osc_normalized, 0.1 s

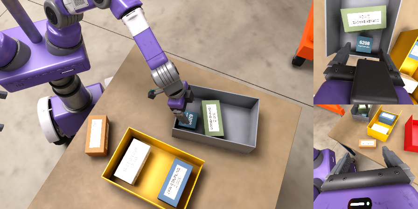R 445 -46 336, 13 75 -65, 99 -13 5, 94. L 534 503 120, 22 32 -92, 83 -56 0, 86. Camera 857 296 946, -42 12 -90, 32 95 -3

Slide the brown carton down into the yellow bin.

[0.000, 0.000, 0.000, 0.000, 0.000, 0.000, -1.00, -0.023, -0.135, 0.057, 0.014, 0.004, -0.118, -0.90]
